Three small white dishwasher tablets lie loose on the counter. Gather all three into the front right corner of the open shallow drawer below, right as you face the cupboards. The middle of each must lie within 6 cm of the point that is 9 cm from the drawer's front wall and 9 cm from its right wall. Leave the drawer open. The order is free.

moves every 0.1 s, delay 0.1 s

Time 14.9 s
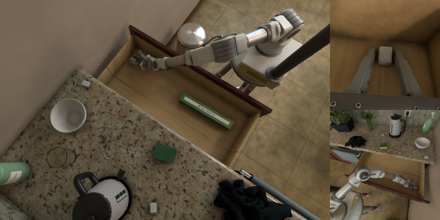C576 R451756393434559546557500582038e556662350

R494471488501497502500
R488462481502495503500
R481455474502493504500
R477456471503492505462
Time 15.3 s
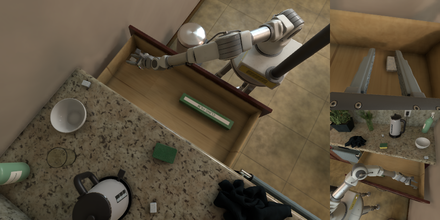C576 R446741386428555543551500586038e559654349

R472456469503491506500
R471457467503490507500
R469457466503489507500
R469458466503488507500e500500500
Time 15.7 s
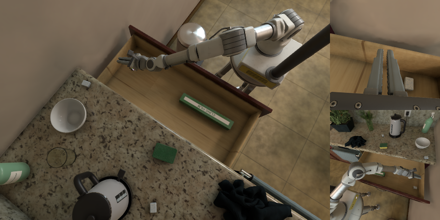C576 R434723373419547535539500592000e560650350

R469460465502487507500e498502502
R468463462502486507500e495507504
R466469460501485507500e491514507
R464475457501484507500
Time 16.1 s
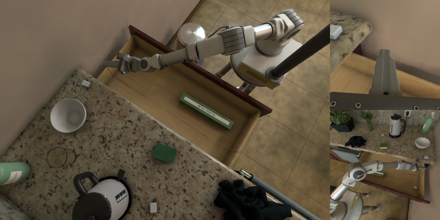C576 R419707356408537517518500598000e558652352

R466483456501483508500
R469491459500483508500
R476500464500484507500
R482503473499487506500
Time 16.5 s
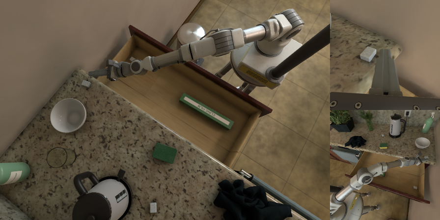C576 R409704343404528499499500600000e552666358

R490505481499490504500
R494503490500494502500
R497502495500497501500
hold
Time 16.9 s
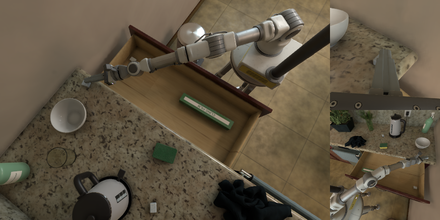C576 R406705337404525489489500599000e549674362

hold
R500500500
hold
hold
